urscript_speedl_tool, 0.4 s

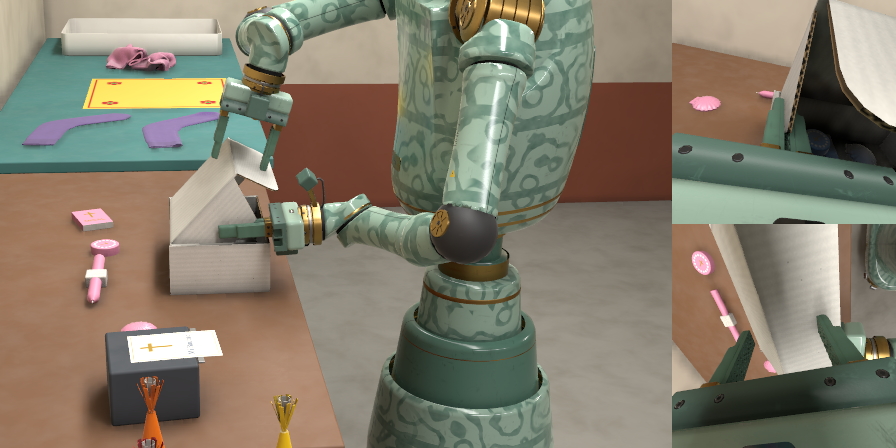R -147 468 1676, -27 96 -4, 95 27 14, 72. L -161 561 1570, -99 6 -13, -13 2 99, 2. Base. Camera 667, 1 33 94, 100 -3 0

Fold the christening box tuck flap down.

speedl(in_tool([-0.001, -0.024, 0.049, 0.09, 0.01, 0.01]), a=5) # right
rq_move(125) # right
speedl(in_tool([0.000, 0.000, 0.000, 0.00, 0.00, 0.00]), a=5) # left
rq_move(255) # left
set_base([0.000, 0.000, 0.000])
